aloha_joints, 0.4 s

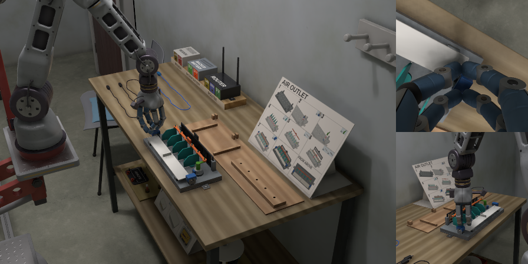R joints 20 15 131 0 34 -140, 677 -134 71, 0 0 -100, -51 86 0, 0, tips 19 -7 147, 18 7 148, -18 7 147, -18 -7 147. Torso joints 323. Base. Camera 175 -1574 980, 37 77 -52, 90 -44 -1
[0.347, 0.266, 2.290, -0.009, 0.585, -2.440, 0.00, 0.019, -0.007, 0.147, 0.018, 0.007, 0.148, -0.018, 0.007, 0.147, -0.018, -0.007, 0.147, 0.323, 0.000, 0.000, 0.000]

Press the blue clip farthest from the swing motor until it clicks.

[0.349, 0.269, 2.297, 0.000, 0.572, -2.444, 0.00, 0.019, -0.002, 0.145, 0.018, -0.002, 0.144, -0.018, 0.002, 0.145, -0.018, -0.002, 0.145, 0.323, 0.000, 0.000, 0.000]
